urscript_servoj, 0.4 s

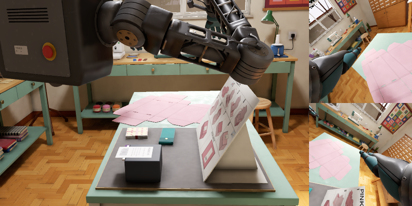R joints 40 60 -17 120 61 -92 29, 513 -320 1196, 0 0 -100, 99 13 0, 29, tips 56 104 75, 27 144 97, 4 153 102, -18 145 97. L joints 42 12 -25 101 14 -100 25, 610 131 1119, 0 0 -100, -100 5 0, 29, tips 55 -104 74, 27 -144 97, 5 -153 102, -17 -142 101. Torso joints 440. Base. Camera -690 -678 1362, 85 44 -31, 45 -89 -3
servoj([0.6958, 1.0499, -0.3026, 2.0931, 1.0689, -1.5978, 0.4980]) # right
rq_move(177) # right
set_thumb([0.056, 0.104, 0.075]) # right
set_index([0.027, 0.144, 0.097]) # right
set_middle([0.004, 0.153, 0.102]) # right
set_ring([-0.018, 0.145, 0.097]) # right
servoj([0.7367, 0.2050, -0.4347, 1.7659, 0.2528, -1.7487, 0.4318]) # left
rq_move(178) # left
set_thumb([0.055, -0.104, 0.074]) # left
set_index([0.027, -0.144, 0.097]) # left
set_middle([0.005, -0.153, 0.102]) # left
set_ring([-0.017, -0.142, 0.101]) # left
set_torso([0.440])
set_base([0.000, 0.000, 0.0000])

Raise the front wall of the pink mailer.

servoj([0.8421, 0.8449, -0.4784, 2.1132, 1.0076, -1.6584, 0.5015]) # right
set_thumb([0.057, 0.104, 0.074]) # right
set_index([0.027, 0.143, 0.097]) # right
set_ring([-0.017, 0.145, 0.098]) # right
servoj([0.6673, 0.2149, -0.4595, 1.6989, 0.2683, -1.5931, 0.3830]) # left
rq_move(177) # left
set_index([0.027, -0.143, 0.097]) # left
set_ring([-0.018, -0.146, 0.096]) # left
set_base([0.000, 0.000, 0.0001])
